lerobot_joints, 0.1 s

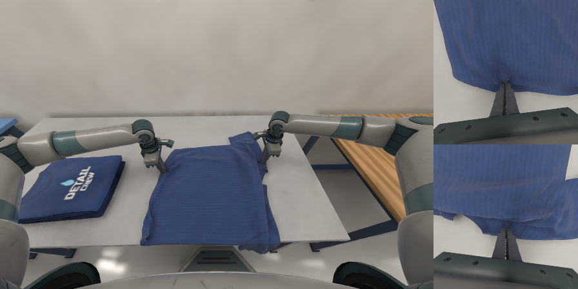R joints 80 45 -100 105 78 -75 -28, 573 -243 814, 0 1 -100, 100 2 0, 3. L joints 72 52 -91 115 73 -82 -17, 518 268 815, 0 0 -100, -99 -14 0, 3. Torso joints 711. Base. Head 0 48. Camera 133 0 1434, 67 0 -74, 0 -100 0
{"right_j1.pos": 80.4, "right_j2.pos": 44.7, "right_j3.pos": -100.4, "right_j4.pos": 105.3, "right_j5.pos": 78.5, "right_j6.pos": -74.9, "right_j7.pos": -28.2, "right_grip.pos": 3, "left_j1.pos": 72.0, "left_j2.pos": 51.5, "left_j3.pos": -90.8, "left_j4.pos": 115.3, "left_j5.pos": 73.2, "left_j6.pos": -81.5, "left_j7.pos": -16.9, "left_grip.pos": 2, "t1.pos": 710.7, "forward.pos": 0.0, "left.pos": 0.0, "turn_left.pos": 0.0, "pan.pos": 0.0, "tilt.pos": 48.0}

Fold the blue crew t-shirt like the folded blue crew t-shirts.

{"right_j1.pos": 80.2, "right_j2.pos": 44.7, "right_j3.pos": -100.5, "right_j4.pos": 105.2, "right_j5.pos": 78.3, "right_j6.pos": -74.7, "right_j7.pos": -28.3, "right_grip.pos": 3, "left_j1.pos": 71.8, "left_j2.pos": 51.4, "left_j3.pos": -90.9, "left_j4.pos": 115.0, "left_j5.pos": 73.0, "left_j6.pos": -81.3, "left_j7.pos": -17.1, "left_grip.pos": 3, "t1.pos": 710.3, "forward.pos": 0.0, "left.pos": 0.0, "turn_left.pos": 0.0, "pan.pos": 0.0, "tilt.pos": 47.8}
